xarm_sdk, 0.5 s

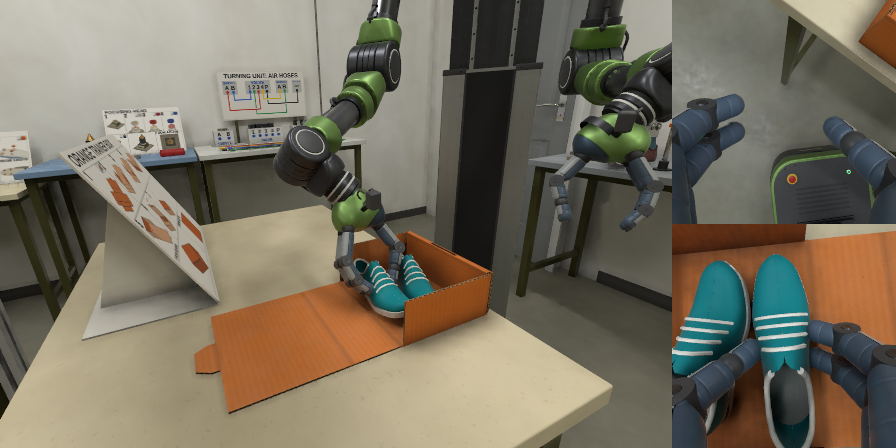R 571 -128 819, 35 40 -85, 75 -66 0, 32, tips 0 -25 145, 12 24 147, -12 24 147. L 440 170 913, 46 -9 -88, -19 -98 0, 59, tips 0 39 146, 12 -37 146, -12 -37 147. Base. Camera 1025 11 1086, -86 -39 -34, -40 92 -5
right.set_servo_cartesian([570.9, -128.1, 818.9, -180.0, -32.1, 48.5])
right.set_gripper_position(213)
right.move_thumb(0.0, -24.6, 144.7)
right.move_index(11.5, 24.2, 146.6)
right.move_middle(-11.5, 24.0, 146.6)
left.set_servo_cartesian([440.4, 169.5, 913.1, 179.9, -27.9, -11.0])
left.set_gripper_position(396)
left.move_thumb(0.0, 38.7, 145.6)
left.move_index(11.5, -37.2, 146.4)
left.move_middle(-11.5, -37.1, 146.7)
base.move(0.0, 0.0, 0.0)

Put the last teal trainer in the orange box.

right.set_servo_cartesian([566.9, -123.2, 817.2, -180.0, -32.1, 48.5])
right.set_gripper_position(115)
right.move_thumb(0.0, -14.1, 141.2)
right.move_index(11.5, 14.7, 143.6)
right.move_middle(-11.5, 14.7, 143.6)
left.set_servo_cartesian([440.8, 169.5, 913.0, 180.0, -27.9, -11.0])
left.set_gripper_position(401)
left.move_thumb(0.0, 38.4, 145.7)
left.move_middle(-11.5, -37.0, 146.7)
base.move(0.1, -0.1, 0.0)
